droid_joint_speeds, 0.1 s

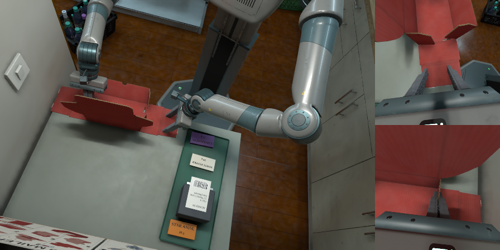R joints 21 40 -34 99 39 -68 11, 630 -302 874, 42 16 -89, 36 -93 0, 2. L joints 73 23 -120 109 42 -42 40, 484 -8 868, 15 -39 -91, -93 -37 0, 62. Torso joints 892. Base. Camera 960 188 1909, -44 -10 -89, -51 85 15

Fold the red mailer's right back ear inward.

[-0.09, -0.01, 0.00, -0.11, -0.02, 0.24, -0.10, 1.00, 0.01, -0.01, -0.01, -0.02, 0.02, 0.02, -0.02, 0.51, -0.001, 0.000, 0.000, 0.00]
